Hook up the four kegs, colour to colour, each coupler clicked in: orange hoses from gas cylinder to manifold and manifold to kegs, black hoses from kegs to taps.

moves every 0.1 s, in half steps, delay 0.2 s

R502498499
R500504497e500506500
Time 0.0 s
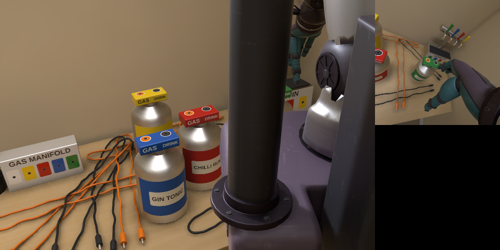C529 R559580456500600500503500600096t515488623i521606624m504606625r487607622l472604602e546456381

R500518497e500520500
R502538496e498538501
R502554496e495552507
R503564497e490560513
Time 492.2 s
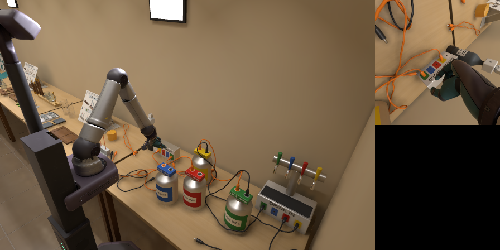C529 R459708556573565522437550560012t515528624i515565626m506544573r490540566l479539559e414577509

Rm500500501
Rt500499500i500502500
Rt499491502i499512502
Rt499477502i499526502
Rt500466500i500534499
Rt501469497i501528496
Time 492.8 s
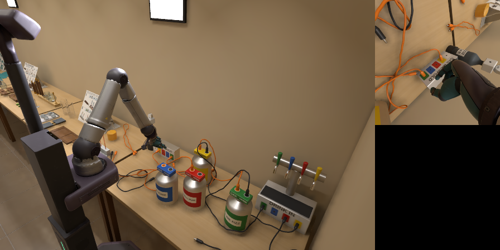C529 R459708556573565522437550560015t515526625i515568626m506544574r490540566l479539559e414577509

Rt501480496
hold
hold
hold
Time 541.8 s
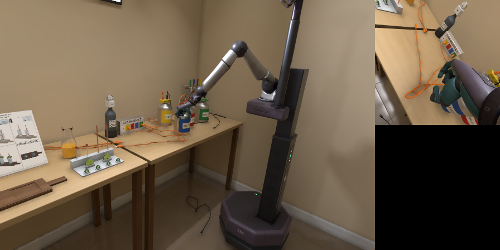C518 R500610623501600505401500516012t517528607i517567608m507544574r490540566l478539559e579488607

Rt500498503i499502505m499500503
Rt501490511i500513513m499502518
Rt501476517i500528517m498520540
Rt500467514i505533511m500551547
Rt498470505i505525503m501555533
Rt497482499i506511499m502544511
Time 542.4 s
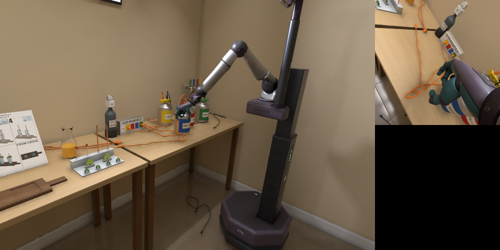C518 R500610623501600505401500516042t518512621i517588624m505552604r490540566l478539559e579488607

Ri503504499m501521500
Ri502501500
hold
hold
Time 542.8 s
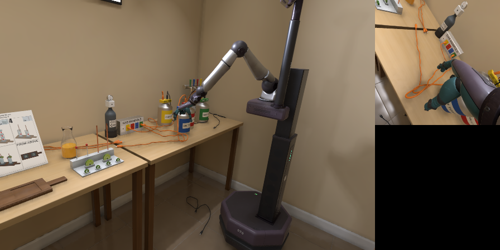C518 R500610623501600505401500516096t515488623i523606624m506605625r490540566l478539559e579488607

R516486519t500506501i500496501m500496500
R533472542t500517501i500488501m500488500
R554460573498504500500t500516501i500487501m500488500
R571456598496506501500t500513500m500488500
R585458615494508499500t500513500i500491499m500488500
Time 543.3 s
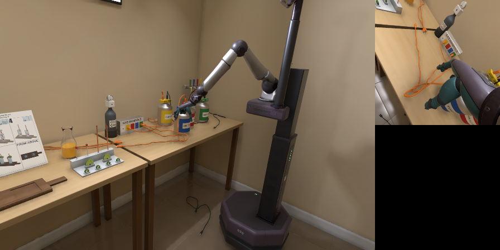C518 R501609625501600505401500517092t515494624i523601626m506602625r490540566l478539559e580486609

R595462628494508499500t500515500i500490500m500488500
R600470633494510501500t500516500i500489500m500488500
R601478637494510501500t500512500i500488500m500488500e554460626
R601488637494510501500t500509500i500488500m500488500e557472629
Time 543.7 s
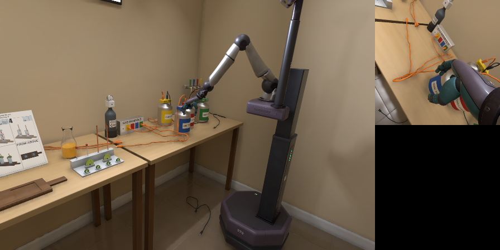C518 R514602642501600502402500520058t515513624i523586625m506586625r490540566l478539559e587476625

R601496637494508501500t500507500i500488500m500488500e560482633
R603506636494508501500t500502500m500493500
R603512636494508501500t500502500i500494500m500495500
R603522636494510501500t500502499i500497499m500498499r500500499
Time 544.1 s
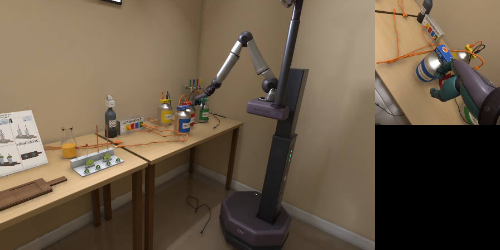C518 R530600664500600499403500526031t515526624i524572626m506571625r490540566l478539559e596470646

R601530635492510502500t501513497i499493498m500494498r500501498l501500498
R600542633492510502500t500504499i500497499m500498499r500500499l501500500
R598550631494510501500t501511497i499494499m500495499r500501498l501500499e577548627
R595564628494510501500t500498501i500501501m500500501r500500501l500500501e571558618
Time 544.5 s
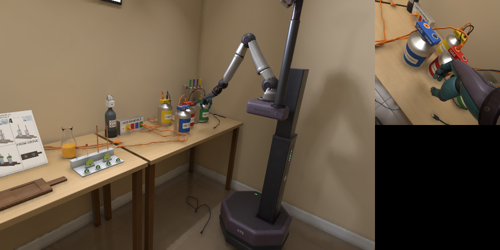C518 R548604688499600495405501531016t516533623i523564624m506564624r490540565l479539558e611473673

R592576622494510501500t499494502i501503501m500502501
R586594611494510501500i501504501
R577606599495510503500m500502501
R562612575
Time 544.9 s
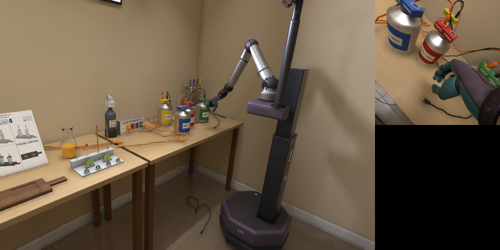C518 R561612706498600492406501535014t516534623i523563625m506563624r490540565l479539559e619480687

R545610552498506502500t500499500
R528594525
R512574508
R504546499
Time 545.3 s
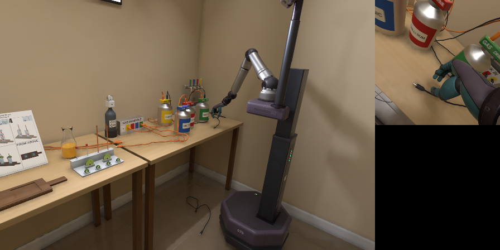C518 R572630720497599489408501539021t515529625i524565625m506565625r490540566l479539559e624496702

hold
hold
hold
hold
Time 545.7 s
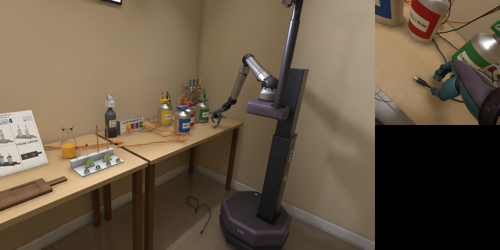C518 R573640721496599489408501540021t515529624i524565625m506565625r490540566l479539559e621504706

hold
hold
hold
R499498496
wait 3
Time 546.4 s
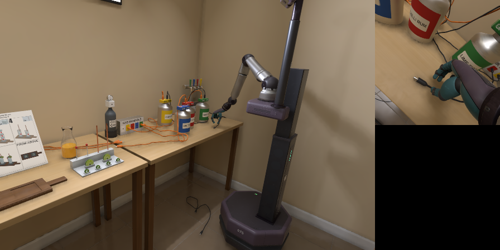C518 R573640721496599490408501540021t515529624i524565625m506565625r490540566l479539559e621504706

R502500500
hold
R500504492
R496508480
R492516469
R491522465
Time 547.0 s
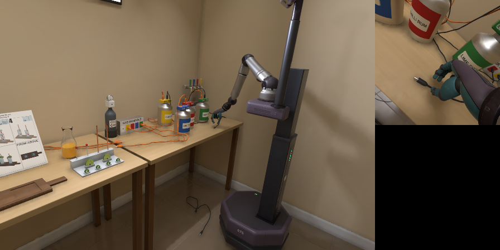C518 R573640720496599490408501540021t515529624i524565625m506565625r490540566l479539559e621504706

R491528467
R495530476
R497528486
R501524494
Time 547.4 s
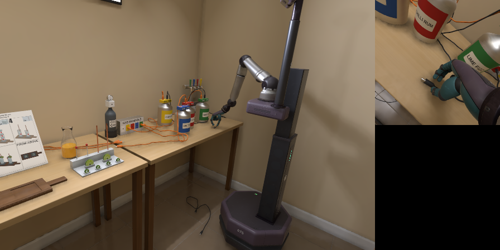C518 R571644715496599490408501540021t515529624i524565625m506565625r490540566l479539559e616506705

R501520496
R502516498
hold
hold
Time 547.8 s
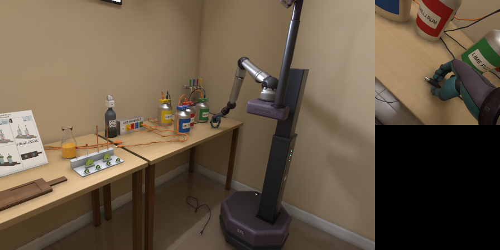C518 R571648714496599490408501540021t515529624i524565625m506565625r490540566l479539559e613511706

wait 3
Rt500505500i500496500m500495500
hold
Rt500505500i500495500m500495500
Rt500505500i500495500m500495500
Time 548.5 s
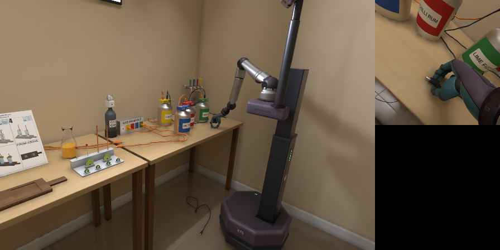C518 R571649714496599490408501540020t515529624i524564625m506565625r490540566l479539559e613511706

Rt500500499i500495500m500501500
R502502498500500498500t501507498i499498499m500497499
Rt502518493i498494497m500493496r500500498l500500498
Rt504529489i498489495m499487494r500500497
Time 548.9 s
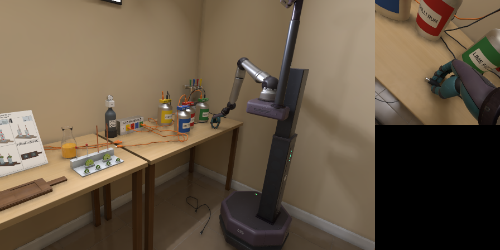C518 R571649714496599490408501540013t515532625i524560626m506560626r490540566l479539559e613511706

Rt503529488i498486495m499486494l501500497
Ri498486495r500500497
R502500500r500500497l501501498
Rt503527488l501501498
